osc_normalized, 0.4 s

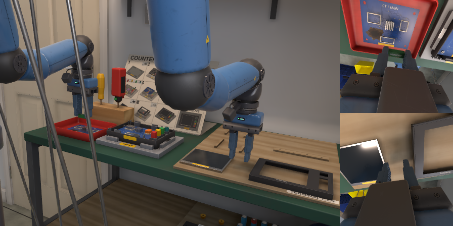R 477 -258 49, 0 0 -100, 0 -100 0, 30. L 463 285 84, 0 0 -100, 1 -100 0, 35. Base. Camera -306 -431 357, 87 43 -25, 46 -89 4

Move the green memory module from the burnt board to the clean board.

[0.000, 0.000, 0.000, 0.000, 0.000, 0.000, 0.36, 0.053, -0.563, 0.032, -0.004, -0.013, -0.014, 1.00, 0.000, 0.000, 0.000]
